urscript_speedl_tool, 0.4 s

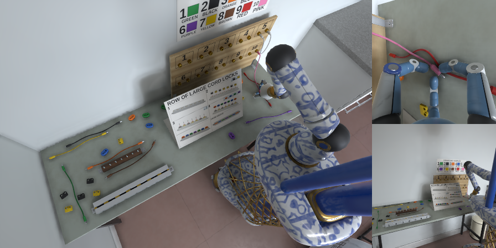R 501 1007 681, -4 83 55, 5 55 -83, 24, tips 0 -21 133, 17 9 133, -18 10 133. Base. Camera 1016, 4 91 41, 100 -4 0

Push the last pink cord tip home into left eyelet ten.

speedl(in_tool([0.000, 0.005, 0.008, 0.00, 0.00, 0.00]), a=5)
rq_move(239)
set_thumb([0.000, 0.011, 0.000])
set_index([-0.013, -0.011, -0.001])
set_middle([0.014, -0.008, -0.001])
set_base([0.000, 0.000, 0.000])
